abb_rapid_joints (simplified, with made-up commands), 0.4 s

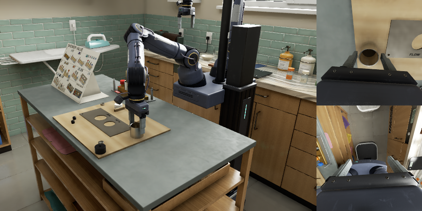R joints -41 10 -4 90 -15 92 39, 347 -80 367, 0 0 -100, 0 -100 0, 110. L joints 80 47 -62 74 58 69 -58, -130 684 48, 1 0 -100, 100 -7 1, 70. Torso joints 561. Base. Camera -947 1272 563, 70 -60 -38, -65 -76 1
T_ROB_R: MoveAbsJ [-41.5,10.3,-3.5,90.2,-15.1,92.2,39.1], v10, fine, tool0;
T_ROB_R: g_MoveTo 110.0;
T_ROB_L: MoveAbsJ [80.0,47.4,-62.4,74.3,57.8,69.3,-57.8], v10, fine, tool0;
T_ROB_L: g_MoveTo 70.4;
Set_torso [561.4];
Set_base [0.0,0.0,0.0];

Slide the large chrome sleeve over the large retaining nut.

T_ROB_L: MoveAbsJ [79.9,47.4,-62.4,74.4,57.7,69.3,-57.8], v10, fine, tool0;
T_ROB_L: g_MoveTo 45.4;
Set_base [0.1,0.0,0.0];
